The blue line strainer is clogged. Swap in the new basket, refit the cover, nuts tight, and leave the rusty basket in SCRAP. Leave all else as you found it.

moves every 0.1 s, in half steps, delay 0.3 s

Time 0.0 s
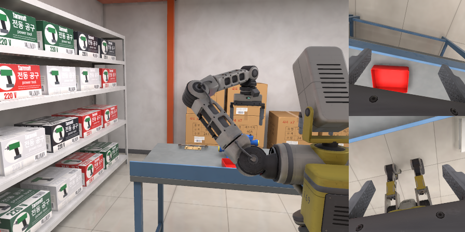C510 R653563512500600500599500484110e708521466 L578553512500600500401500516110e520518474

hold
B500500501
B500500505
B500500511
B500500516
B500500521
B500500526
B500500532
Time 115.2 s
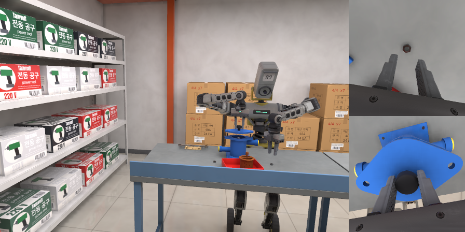C510 R606588645501600500401501516033e550546689 L648620607500600500550500414031e713546634

hold
hold
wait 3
L500498500
hold
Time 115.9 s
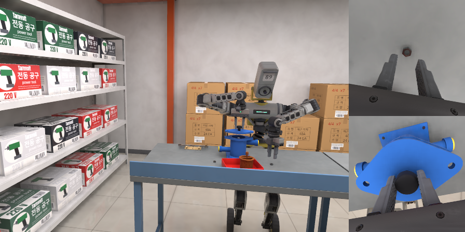C510 R606588644501600500401501516033e550546689 L648623607500600500550500414031e712548633

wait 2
R500496500 L500504500
R499498502 L500508500500502500500
R499498502 L500510500
R500498500 L499512502
R500498500 L501512502500502500500
R500498500 L502510501
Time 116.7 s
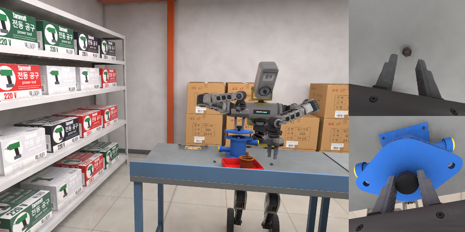C510 R606588645501600500401501516033e550547689 L648624607500600500550500413031e712549633

R501498502 L502510499
R501500502 L500510500
R500500500 L500510500
R500500500 L500512500
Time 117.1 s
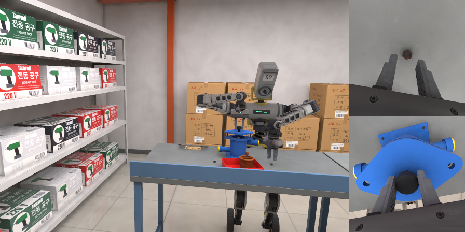C510 R606589644501600500401501516033e550547689 L648627607500600500549500413031e712550633

R502500501 L502512501
R502500501 L502510501
R500500500 L500510500
R499500502 L500510500
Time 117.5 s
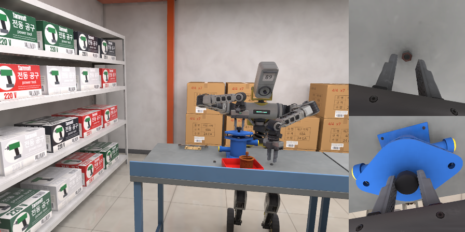C510 R606590645501600500401501516033e550548689 L648629607500600500549500413031e712552632

R499500502 L500510500
R502502501 L500510500
R502504501 L499512502
R500504500499500502500 L501512502
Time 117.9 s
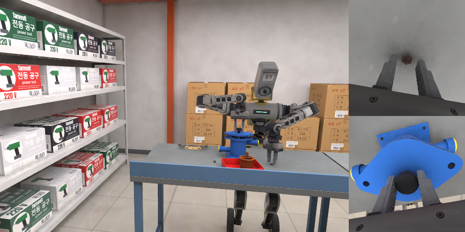C510 R606592645501600500401501516033e550548689 L648632607500600500549500413031e711553632

R500504500e499496502 L502506501
R502506501e499498502
R502504501e498502501
R500502500e498502501
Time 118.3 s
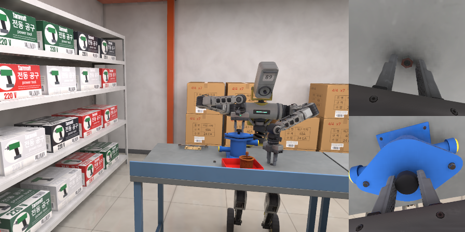C510 R606594645500600500401500516033e550549689 L648634607500600500549500413031e711555632

Re499496502
hold
hold
R500494500
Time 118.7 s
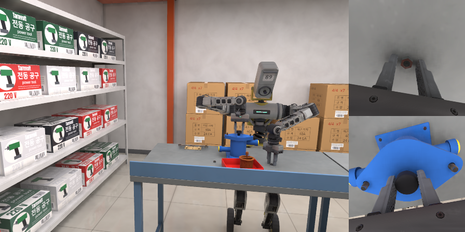C510 R606596645500600500401500516033e549549689 L648634607500600500549500413031e711555632

hold
hold
hold
R500500500500500500519 L500500500500500500469
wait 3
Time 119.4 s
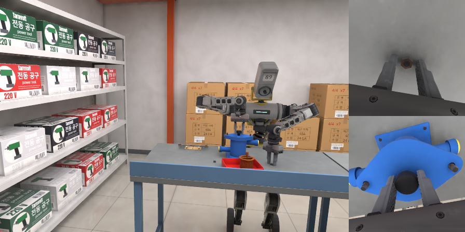C510 R606596644500600500401500516033e550549689 L648634607500600500549500413031e711555632

R500498500
R499486502
R499470502 L500498500
R500462500 L500486500
R500464500500500500479 L500472500
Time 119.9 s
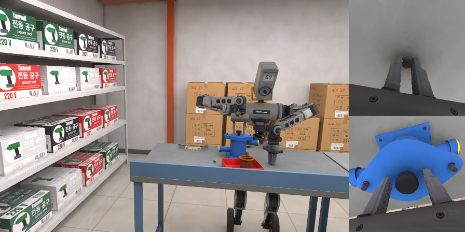C510 R606596644500600500401500517052e550549689 L648634607500600500549500413016e711555632

R495474496 L500462500
R486486492500502500500 L499456502
R470498481 L496450505500492500500
R456508472500504500500 L493448510500484500500
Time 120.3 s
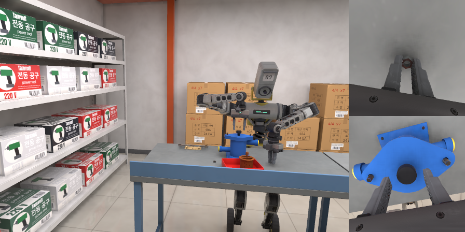C510 R606588645500600500401500516051e550546689 L648631607500600500549500413016e712553632

R446518465 L486446519500474500500e495464511
R437526458500502500500 L481444530502466501500e487456515
R434534457500504500500 L476444539502464501500e485458516
R434542457 L470444543500462500500
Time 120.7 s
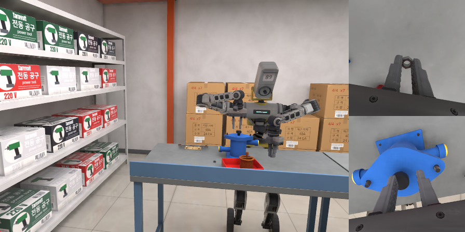C510 R600587641501600500402500518031e549547690 L647621608500600500554500416016e713548633

R434554455498502501500 L468446545500462500500
R434562455498504501500 L470446545501464498500
R434566457500504500500e500520492 L469450547502464499500
R436568458 L469452547502462501500
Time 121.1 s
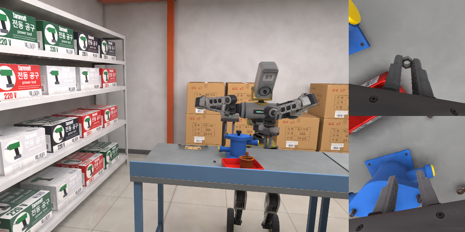C510 R586595631501600501402501520031e547552691 L642608616500600500575500434016e710539637

R443568462498502501500 L470456545499462502500
R453566469498504501500 L470464545500462500500
R469556478 L469478547500462500500e471472527
R483546487500502500500 L470490545500464500500
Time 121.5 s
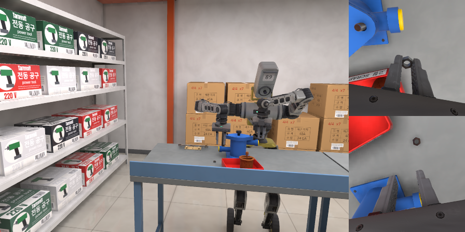C510 R571609621501600501403501523031e547557689 L635597626500600500591500458016e705531641

R492526493 L473498540502464501500
L478504531502464501500
L485510521500470500500
L490512514500480500500
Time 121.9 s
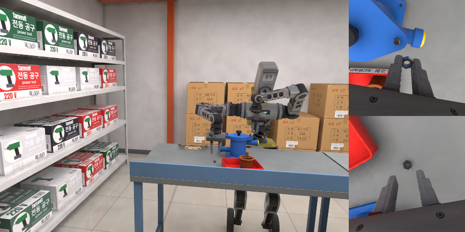C510 R564621616501600500403501524031e548563687 L629591635500600500598500482016e699525647

L496508505500490500500
hold
L500500500
hold
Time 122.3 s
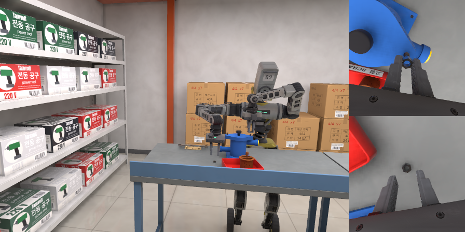C510 R563623616501600500403501525031e548563686 L624593642500600500600500508016e695525649

R500502500
R502516501500502500500 L500502500
R501530502500504500500 L501506498
R501538502 L501510498
R500540500 L500510500
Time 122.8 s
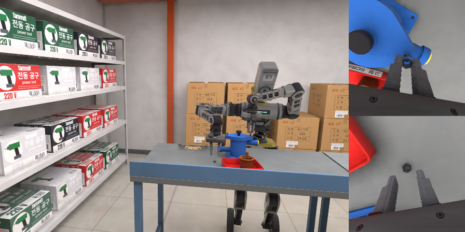C510 R563623616501600500403501525031e548563686 L624593642500600500600500509016e695525649

R501534498 L500508500
R500524500 L500508500
R500514500
R500504500
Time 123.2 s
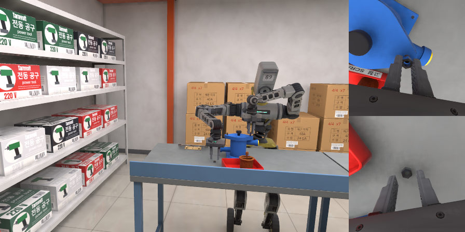C510 R563631616501600500404501527031e548567686 L624595642500600500600500509016e694525649

hold
hold
L500506500
L500512500500506500500e498500501
L500510500500544500500e500508494
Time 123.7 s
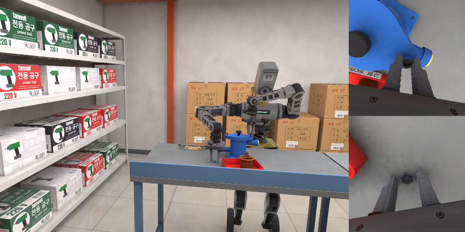C510 R563634616501600500404501527031e549568686 L624596642500600500600500509016e694526648

L500506500500586500500e505520483
L500506500500606500500
L500506500500608500500
L500506500500608500500e505526483
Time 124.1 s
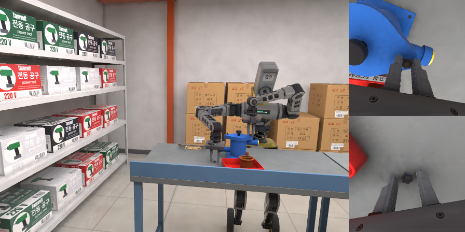C510 R563634616501600500404501527031e549568686 L624597642500600500599500486016e694526648

L500506500500610500500
L501506498500610500500e505526485
L501506498500608500500
L501506498500608500500e502526486
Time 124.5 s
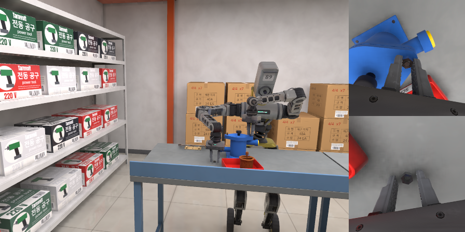C510 R563634616501600500404501527031e549568686 L624597642500600500557500418016e695532644

L501506498500608500500
L501506498500608500500e501522490
L501506498500610500500
L501506498500610500500
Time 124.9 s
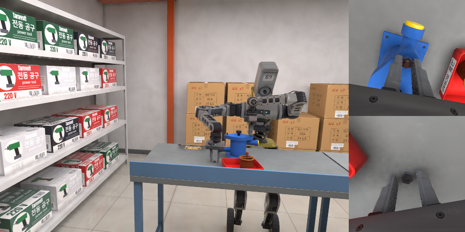C510 R563634616501600500404501527031e548568686 L624597642500600500479500402016e696537641

L501506496500608500500e500520492
L501506496500608500500
L501506496500608500500e500518494
L499506496499608502500
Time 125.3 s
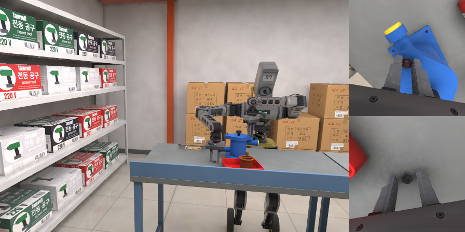C510 R563634616501600500404501527031e549568686 L624597642500600500414500450016e696543638

L499506496499608502500
L499506496500608500500e499516496
L499506498498604499500
L499506498499576502500
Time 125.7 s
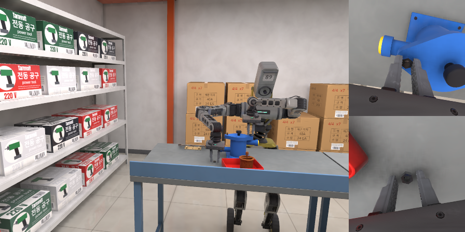C510 R563634616501600500404501527031e549568686 L624597642500600500402500519016e696546637

L499506498499544502500
L499504498500522500500
hold
hold
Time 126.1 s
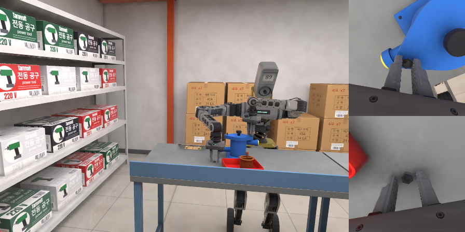C510 R563634616501600500404501527031e549568686 L624597642500600500441500581016e696549636

R500500500500500500469 L499504498499500502510
hold
hold
hold
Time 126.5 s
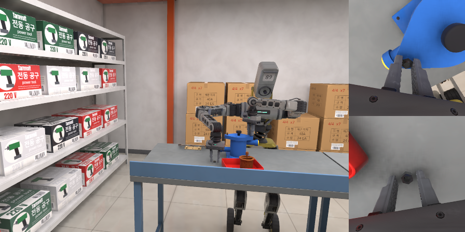C510 R563634616501600500404501527031e549568686 L624597642500600500446500584016e696550636

R500498500 L500500500500492500500
R500486500 L500500500501454498500e499488504
R500472500 L500500500501414498500
R500460500 L500500500500396500500
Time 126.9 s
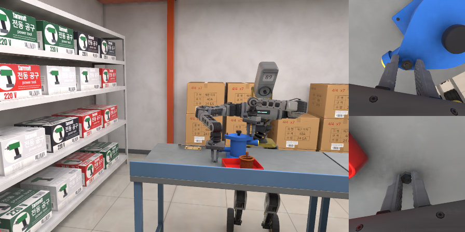C510 R563634616501600500404501527016e548568686 L624598642500600500446500584026e696550636

R499454502 L500500500500392500500e503482505
R500450508 L500500500500392500500
R499448518 L500498500500392500500
R495444536 L500498500500392500500e500480506
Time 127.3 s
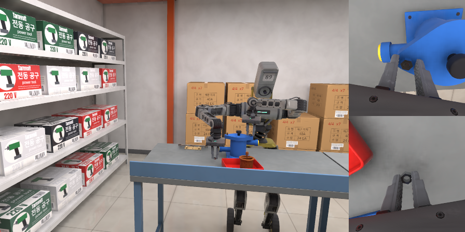C510 R563627616501600500404501527016e548566686 L624598642500600500406500534026e696548637

R495442553 L500500500500394500500
R494442569 L499500502501394498500e500480508
R492444581 L500500500501392498500
R491444585 L500498500500392500500e499478510
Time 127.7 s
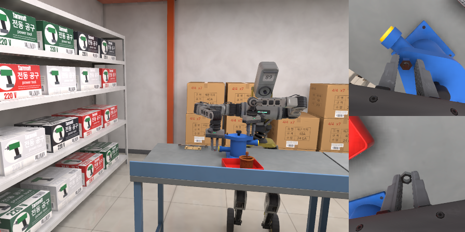C510 R563615622500600500404500527016e546561691 L624598641500600500411500454026e696544638

R492446583 L500500500500392500500
R492450575e486492561 L500500500500392500500e499478510
R494452561 L500500500500392500500
R497458543502498501500 L500498500500394500500e500474515
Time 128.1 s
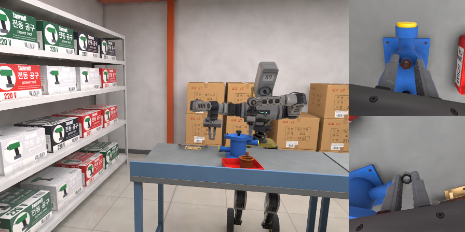C510 R561602640500600499404501527016e539559706 L624598642500600500473500404026e696539640

R499468525 L500500500500394500500
R497482510 L500500500500392500500e497474516
R499494502 L500500500500392500500
R500500500 L500498500500394500500e497474518
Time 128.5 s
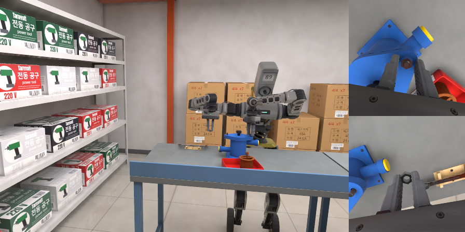C510 R560592652500600500403500526016e537558717 L624598642500600500552500415026e696534642

L500500500502394501500
L500500500500392500500e493474523
L500500500500392500500
L500498500500392500500e492472527
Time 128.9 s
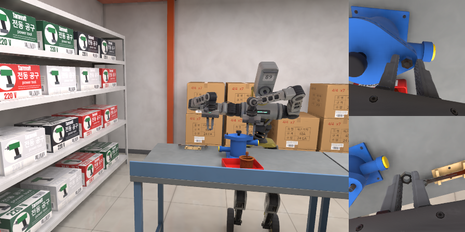C510 R559591652500600500403500526016e537557718 L624597642500600500598500480026e695529646

L500498500500396500500e495484515
L498500499500406500500
L500500500500422500500
L500500500500456500500
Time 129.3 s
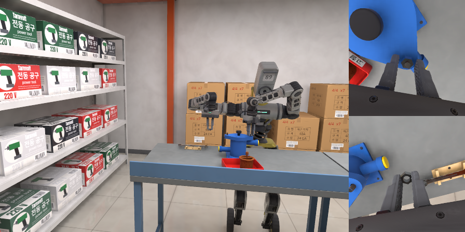C510 R559591652500600500403500526016e537557718 L624597642500600500581500559026e693523651

L500500500500486500500
hold
L500500500500500500474
hold
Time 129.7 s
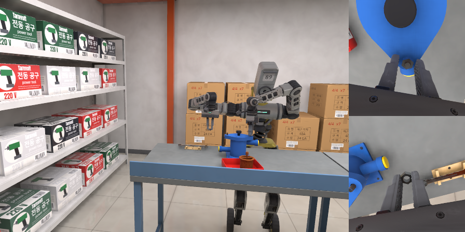C510 R559591652500600500403500526016e537557718 L624597642500600500546500589026e692521653

hold
hold
hold
hold
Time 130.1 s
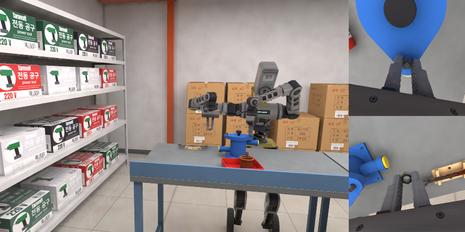C510 R559591652500600500403500526016e537557718 L624597642500600500545500589016e692521653

L499500498499546502500
L499500498499592502500e511520476
L499500498499608502500
L499500498500610500500
L499500498500608500500e509526478
R500500500 L499500498499608502500
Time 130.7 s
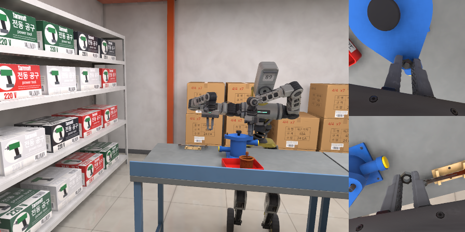C510 R559591652500600500403500526016e537557718 L624597642500600500572500569016e693523651

L499500498499608502500e508524481
L499500498499608502500
L499500498499608502500e505524485
L499500498499608502500
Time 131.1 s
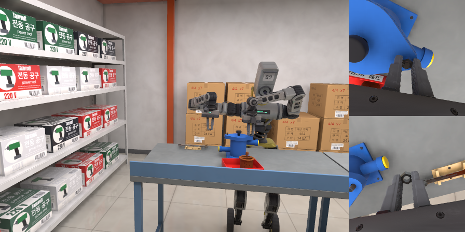C510 R559591653500600500403500526016e537557718 L624598642500600500600500493016e695529645

L499500498500608500500
L499500498500608500500e502522488
L499500498499608502500
L499500498499608502500e503518490
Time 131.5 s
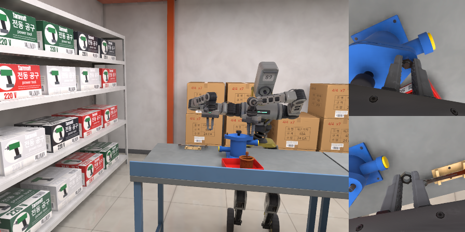C510 R559591653500600500403500526016e537557718 L624598642500600500563500422016e696535642

L499500498499608502500
L501500498499608502500
L501500498499608502500e498518493
L499500498499608502500
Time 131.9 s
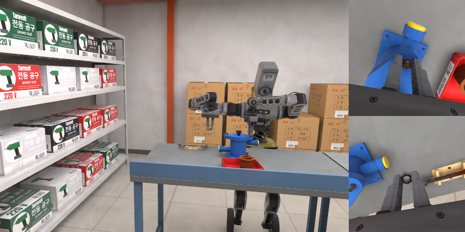C510 R559591652500600500403500526016e537557718 L624598642500600501496501400016e696540639

L499500498498608501500
L499500498498608501500e499512496
L501500498500608500500
L501500498500606500500
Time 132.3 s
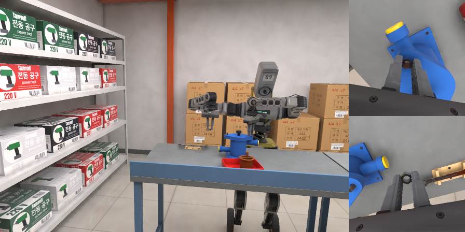C510 R559591653500600500403500526016e537557718 L624598642500600501417501444016e696544638

L501500498499606502500e501512496
L501500498499606502500
L501500498499596502500
L501500498500578500510
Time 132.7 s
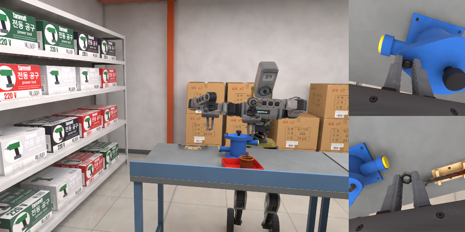C510 R559591652500600500403500526016e537557718 L624598642500600500401500512016e696548636

L501500498500544500500
Le502494501
L500500500500502500500
L499500502500492500500
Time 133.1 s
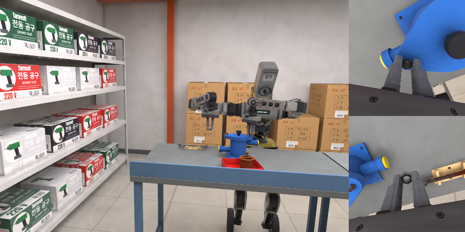C510 R559591653500600500403500526016e537557718 L624598642500600500441500581018e696551636

L499500502500454500500
L500500500500414500500
L500500500500396500500e501484504
L500500500500392500500
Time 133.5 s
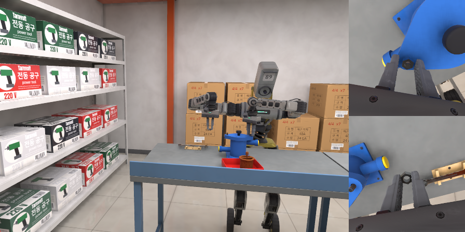C510 R559591652500600500403500526016e537557718 L624598642500600500444500583026e696550636

L500500500500392500500
L500500500500394500500e501482504
L500500500500394500500
L500500500500392500500
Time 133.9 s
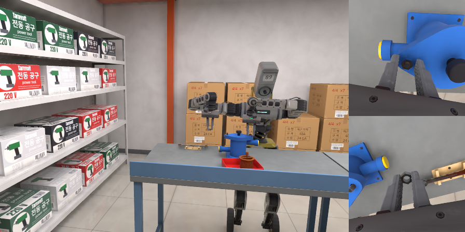C510 R559591652500600500403500526016e537557718 L624598642500600500403500524026e696548637

L500500500501392498500e500482508
L499500502502392501500
L500500500500392500500e500478508
L501500498500392500500
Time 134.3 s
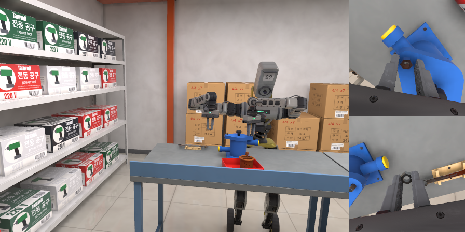C510 R559591652500600500403500526016e537557718 L624598642500600500416500445026e696545637

L500498500500394500500
L500500500500394500500e499478510
L499500502502392501500
L499500502502392501500e498476514
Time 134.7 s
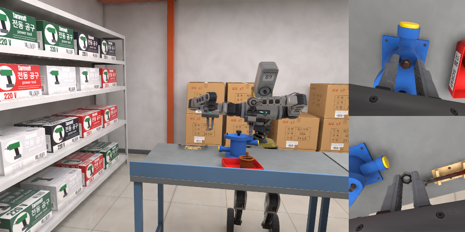C510 R559591652500600500403500526016e537557718 L624598642500600500483500401026e696540639

L500500500501392498500
L500498500500392500500
L500500500500394500500e497474516
L501500498500394500500
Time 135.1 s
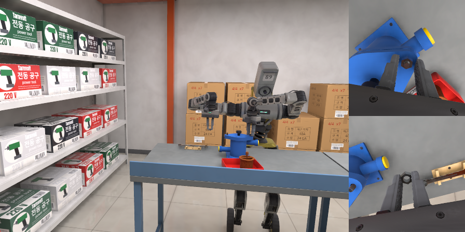C510 R559591652500600500403500526016e537557718 L624598642500600500561500421026e696535642

L498500499500392500500
L500500500500392500500e494472521
L500500500500392500500
L500500500500396500500e493474523
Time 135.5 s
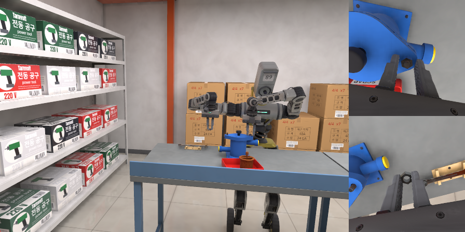C510 R559591652500600500403500526016e537557718 L624598642500600500600500491026e695530645

L500500500500406500500
L500498500500422500500
L500500500500456500500
hold
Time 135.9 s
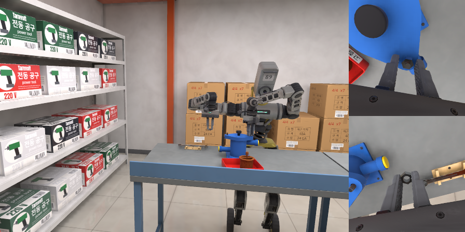C510 R559591652500600500403500526016e537557718 L624598642500600500575500566026e693524650

hold
L500500500500500500474
hold
hold
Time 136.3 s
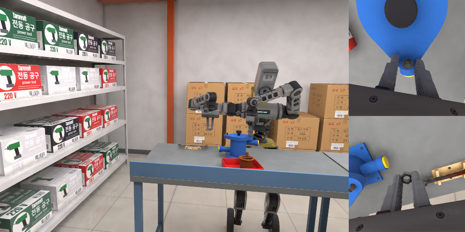C510 R559591652500600500403500526016e537557718 L624598642500600500546500589026e692522652

hold
hold
hold
L499500498499546502500e504506493
